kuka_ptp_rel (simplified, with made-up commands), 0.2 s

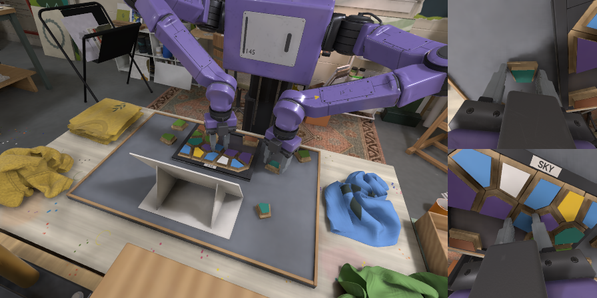R joints 114 20 49 115 -65 -61 66, 394 -62 46, 1 0 -100, 56 -83 0, 33. L joints 95 45 64 122 -76 -82 77, 390 134 39, 0 0 -100, -40 -92 0, 51. Torso joints 786. Base. Camera 930 149 552, -70 -25 -67, -37 93 4

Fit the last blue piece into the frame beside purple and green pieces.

R: PTP_REL {A1 -0.27, A2 -0.09, A3 -0.04, A4 -0.20, A5 -0.18, A6 0.07, A7 -0.52}
R: GRIP(30.7)
L: PTP_REL {A1 -0.06, A2 -0.07, A3 -0.07, A4 -0.11, A5 -0.06, A6 0.09, A7 -0.07}
